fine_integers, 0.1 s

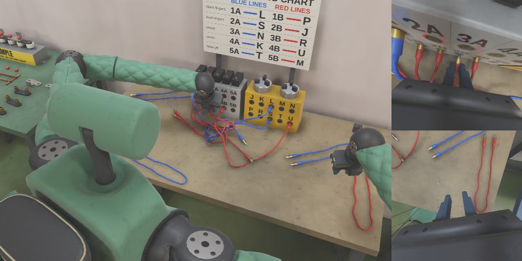R 677 -333 177, 32 27 -91, 65 -76 0, 27. L 823 282 55, 43 12 -89, 26 -96 0, 12. Base. Camera -256 -527 1076, 58 49 -65, 62 -78 -3
67666,-33264,17746,-27547,-10066,-5997,2670,82320,28215,5498,-29710,-3987,-6995,1223,0,0,0

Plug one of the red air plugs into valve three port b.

67685,-33250,17741,-27545,-10065,-6001,2670,82825,28382,5507,-29697,-3892,-7000,26,5,2,2
